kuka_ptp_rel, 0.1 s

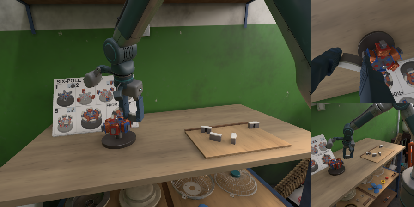R joints -31 23 101 -15 40 73, 567 277 140, 33 1 -94, 50 84 19, 43. Torso joints 47. Base. Camera -37 245 344, 96 -12 -27, -14 -99 -5

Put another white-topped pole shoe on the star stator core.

PTP_REL {A1 -1.79, A2 1.19, A3 -2.34, A4 -1.08, A5 2.06, A6 -1.87}
GRIP(33.7)
